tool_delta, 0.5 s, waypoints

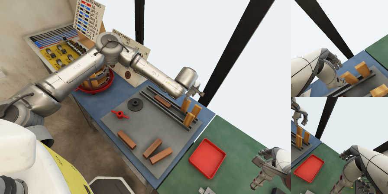R 378 477 110, 0 100 0, 71 0 70, 104, tips 9 -10 133, 25 112 135, 7 113 135, -11 113 131. L 272 603 514, 0 100 1, -67 0 -74, 35, tips 14 -25 134, 25 -77 136, 7 -76 135, -11 -44 71. Base. Camera 782, 3 77 64, 100 -3 0

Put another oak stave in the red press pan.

R500500500 L499501518500501501489t501494500i500507500m500505500r500500500 B500500500
